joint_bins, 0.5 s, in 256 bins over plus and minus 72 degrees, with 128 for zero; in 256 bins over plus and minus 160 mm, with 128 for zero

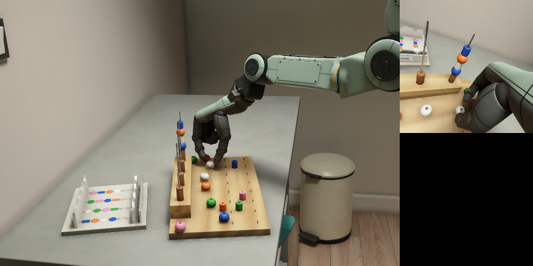R joints 56 5 80 18 -51 -14, 439 -385 55, 12 12 -99, 71 -71 0, 15, tips 20 32 148, 20 80 150, 8 52 89, -13 48 80. Torso joints 829. Camera 587 813 567, -10 -93 -35, -99 12 -5

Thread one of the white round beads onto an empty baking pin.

128 129 120 131 134 125 16 128 131 128 129 123 128 128 128 128 128 128 128 128
